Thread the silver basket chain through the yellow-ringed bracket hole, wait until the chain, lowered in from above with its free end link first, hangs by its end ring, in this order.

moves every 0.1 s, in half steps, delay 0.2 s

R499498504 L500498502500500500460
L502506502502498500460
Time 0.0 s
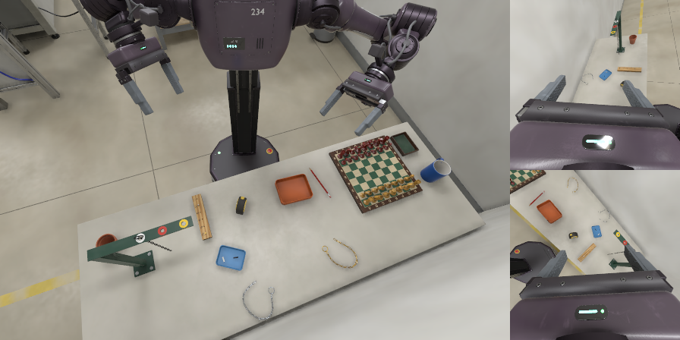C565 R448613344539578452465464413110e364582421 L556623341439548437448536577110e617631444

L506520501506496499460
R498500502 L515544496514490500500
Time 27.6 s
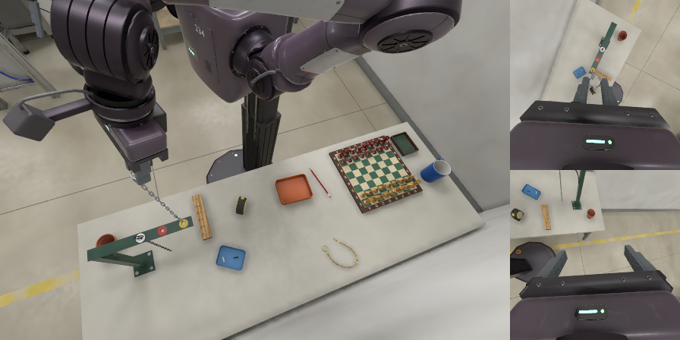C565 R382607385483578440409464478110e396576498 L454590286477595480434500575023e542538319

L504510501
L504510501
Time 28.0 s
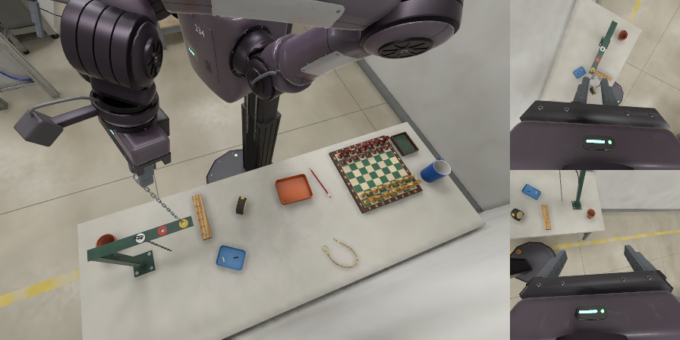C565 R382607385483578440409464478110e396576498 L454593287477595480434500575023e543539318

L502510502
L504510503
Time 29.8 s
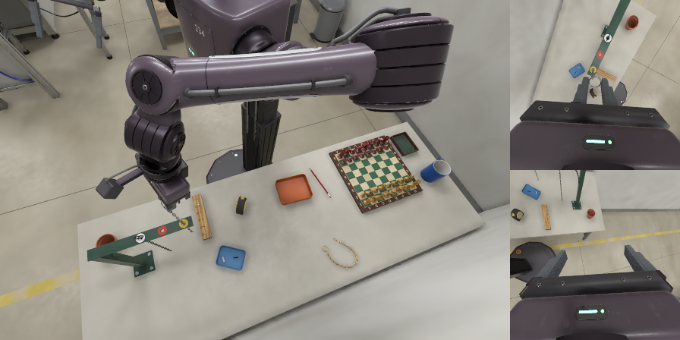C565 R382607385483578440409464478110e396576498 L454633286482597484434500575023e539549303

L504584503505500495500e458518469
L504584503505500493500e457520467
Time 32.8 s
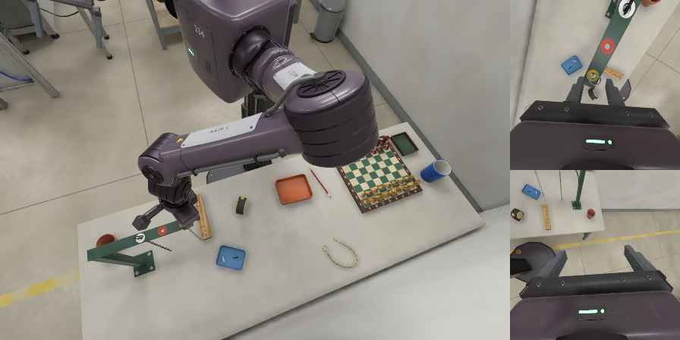C565 R382607385483578440409464478110e396576498 L454663287488599489434500575040e527556293

L531406499487502516500
L527424498490502513500
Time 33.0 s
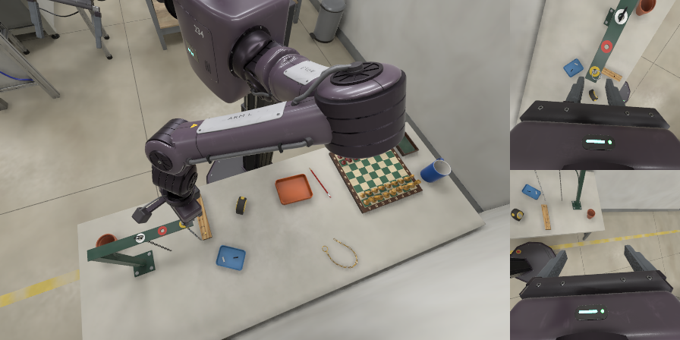C565 R382607385484578440409464478110e396576498 L457653286482597485434500575040e538556297

L518450499493500507500
L509476497
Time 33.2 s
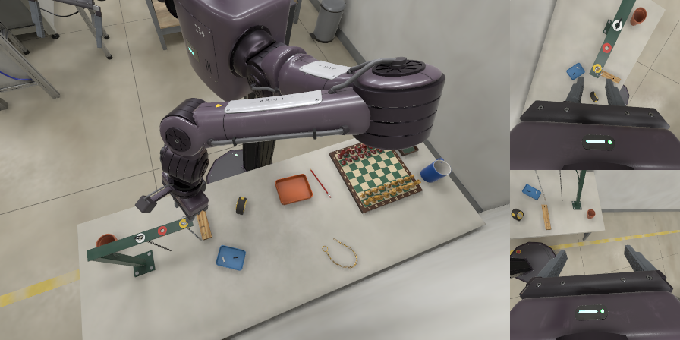C565 R383606386483578440410464478110e396576498 L460644286476595481435499576040e548559300

L502492498498500500500
hold
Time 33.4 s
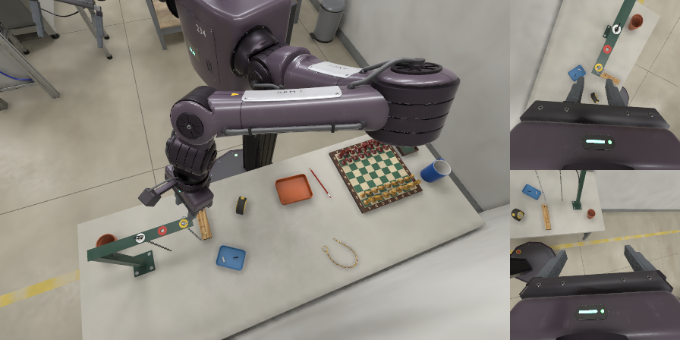C565 R382607385483578440409464478110e396576498 L461641286475595479434499575040e550560301

hold
hold
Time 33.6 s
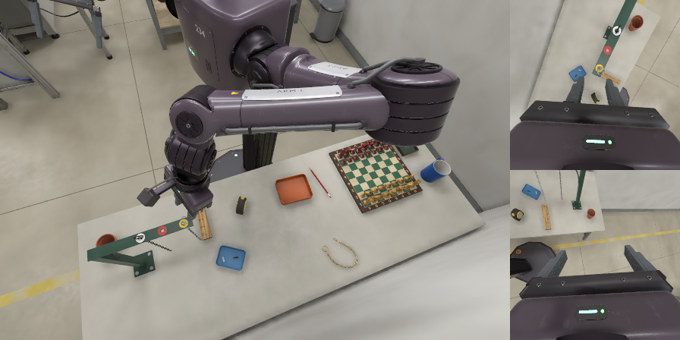C565 R382607385483578440409464478110e396576498 L460641286475595479434500575040e550560301

hold
hold
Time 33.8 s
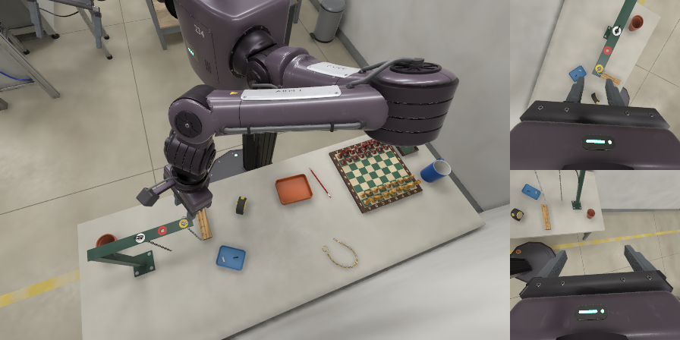C565 R382607385483578440409464478110e396576498 L461641286475595479434500575040e551560302

hold
L502498500
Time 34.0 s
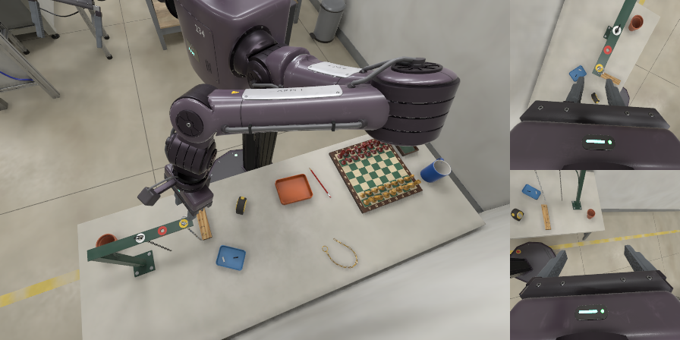C565 R382607385483578440410464478110e396576498 L461641286475595479434500575040e551560302

hold
hold
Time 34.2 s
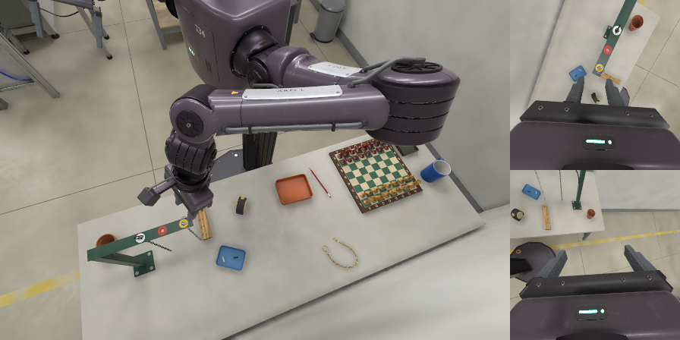C565 R382607385483578440409464478110e396576498 L461641286475595479434500575040e551560302

L504500503
hold
hold
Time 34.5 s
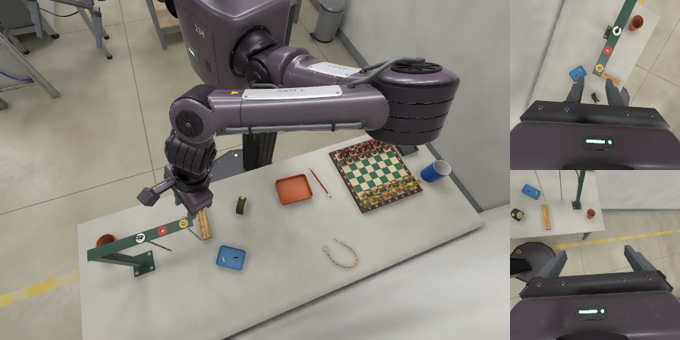C565 R382607385483578440409464478110e396576498 L461641286475595479434500575040e551560302

hold
hold
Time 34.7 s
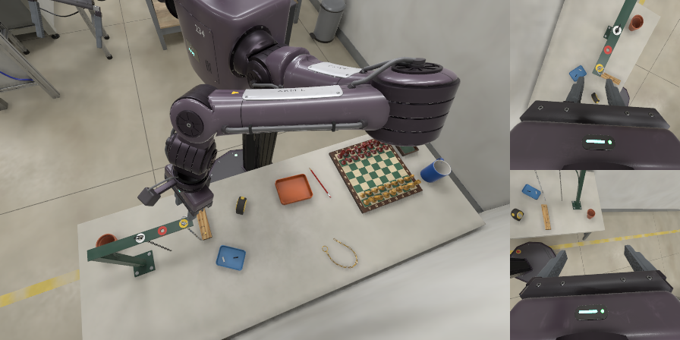C565 R382607385483578440409464478110e396576498 L461641286475595479434500575040e551560302

hold
hold
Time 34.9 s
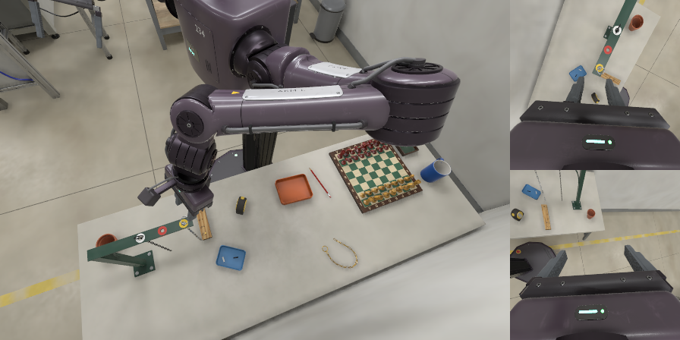C565 R382607385483578440409464478110e396576498 L461641286475595479434500575040e551560302

hold
hold
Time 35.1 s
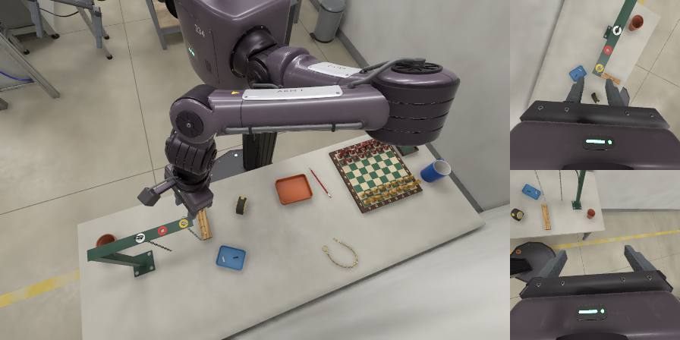C565 R382607385483578440409464478110e396576498 L461641286475595479434500575040e551560302

hold
hold
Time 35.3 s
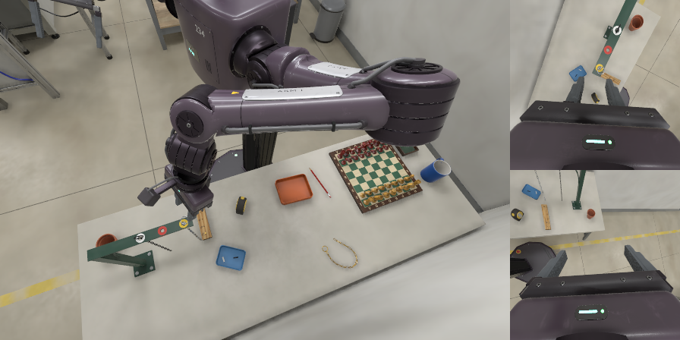C565 R382607385483578440409464478110e396576498 L461641286475595479434500575040e551560302

done
